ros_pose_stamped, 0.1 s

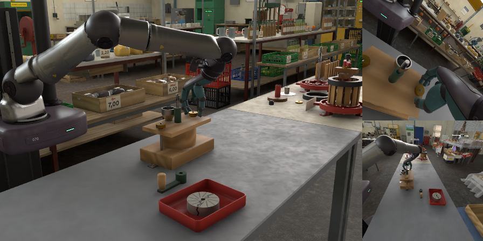R 425 386 127, 1 2 -100, -100 10 0, 38, tips 15 20 124, 23 73 125, 6 73 125, -10 40 66, -21 39 59. Base. Camera 1155 -554 446, -62 74 -28, 77 64 -1
pose: {position: {x: 0.4248, y: 0.3857, z: 0.1275}, orientation: {x: -0.672, y: 0.741, z: 0.005, w: 0.008}}
gripper: {position: 0.0381}
thumb: {thumb_x: 0.0152, thumb_y: 0.0203, thumb_z: 0.1241}
index: {index_x: 0.0233, index_y: 0.0734, index_z: 0.1254}
middle: {middle_x: 0.0060, middle_y: 0.0734, middle_z: 0.1249}
ring: {ring_x: -0.0102, ring_y: 0.0404, ring_z: 0.0661}
little: {little_x: -0.0213, little_y: 0.0392, little_z: 0.0593}
base: {forward: 0.0000, left: 0.0000, turn_left: 0.000}

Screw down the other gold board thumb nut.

pose: {position: {x: 0.4246, y: 0.3839, z: 0.1265}, orientation: {x: -0.774, y: 0.633, z: 0.001, w: -0.001}}
gripper: {position: 0.0385}
thumb: {thumb_x: 0.0149, thumb_y: 0.0205, thumb_z: 0.1239}
middle: {middle_x: 0.0060, middle_y: 0.0742, middle_z: 0.1248}
little: {little_x: -0.0218, little_y: 0.0395, little_z: 0.0593}
base: {forward: -0.0001, left: 0.0000, turn_left: 0.000}
